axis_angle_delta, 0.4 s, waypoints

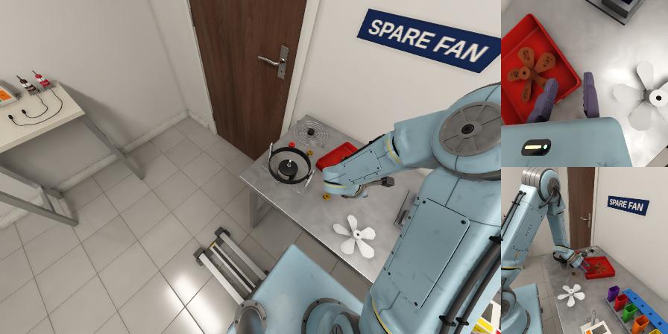R 460 125 91, 56 -49 -67, -66 -75 -1, 42. Camera -7 232 661, 42 38 -83, 67 -74 0

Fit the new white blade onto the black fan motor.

position: -8.2 -3.8 -0.6; rotation: -0.02 0.02 -1.00 24.4
